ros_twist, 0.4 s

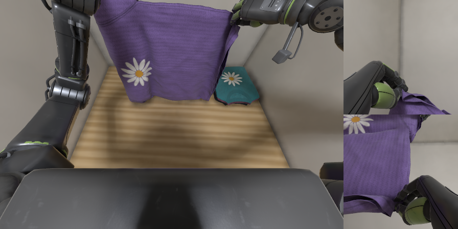R 559 -229 464, 82 -1 -57, 22 92 31, 0, tips 17 48 121, 23 60 126, 3 54 124, -12 51 122, -27 53 109. L 559 207 584, 89 0 -47, -34 -68 -65, 0, tips 11 -56 117, 23 -54 124, 2 -61 127, -12 -52 122, -28 -53 109. Base. Head 0 60. Camera 91 -2 645, 50 0 -87, 0 -100 0

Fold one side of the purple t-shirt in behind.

right_twist: {linear: {x: 0.050, y: -0.016, z: 0.001}, angular: {x: 0.00, y: 0.00, z: 0.00}}
right_gripper: {position: 0.000}
right_thumb: {thumb_x: 0.000, thumb_y: 0.000, thumb_z: 0.000}
right_index: {index_x: 0.000, index_y: 0.000, index_z: 0.000}
right_middle: {middle_x: 0.000, middle_y: 0.000, middle_z: 0.000}
right_ring: {ring_x: 0.000, ring_y: 0.000, ring_z: 0.000}
right_little: {little_x: 0.000, little_y: 0.000, little_z: 0.000}
left_twist: {linear: {x: 0.050, y: -0.013, z: 0.000}, angular: {x: 0.00, y: 0.00, z: 0.00}}
left_gripper: {position: 0.000}
left_thumb: {thumb_x: 0.000, thumb_y: 0.000, thumb_z: 0.000}
left_index: {index_x: 0.000, index_y: 0.000, index_z: 0.000}
left_middle: {middle_x: 0.000, middle_y: 0.000, middle_z: 0.000}
left_ring: {ring_x: 0.000, ring_y: 0.000, ring_z: 0.000}
left_little: {little_x: 0.000, little_y: 0.000, little_z: 0.000}
cmd_vel: {linear: {x: -0.049, y: 0.013}, angular: {z: -0.004}}
head: {pan: 0.00, tilt: 0.00}
